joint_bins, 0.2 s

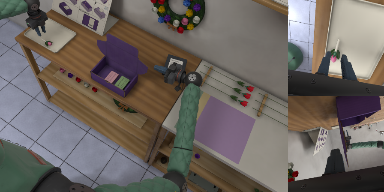R joints 34 26 -23 84 105 -75 112, 859 -135 967, 5 97 -24, -100 5 0, 0. L joints 64 66 -75 87 80 -80 106, 786 582 885, 0 -1 -100, 100 -9 0, 26. Torso joints 745. Base. Camera 83 -366 1987, 49 17 -85, 47 -88 10

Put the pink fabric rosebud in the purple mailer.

128 128 128 128 128 128 128 10 123 126 127 122 126 134 127 59 129 128 128 128
